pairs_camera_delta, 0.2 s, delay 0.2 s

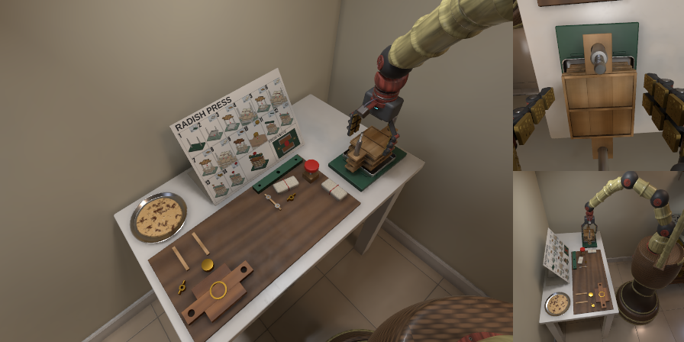R 358 -94 895, 8 61 79, -61 -60 53, 114. Camera 801, -8 -62 -78

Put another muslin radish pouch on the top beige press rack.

position x=-71 y=+58 z=-33 rotation rx=-0.2 ry=+0.0 rz=+0.0 grip=-20
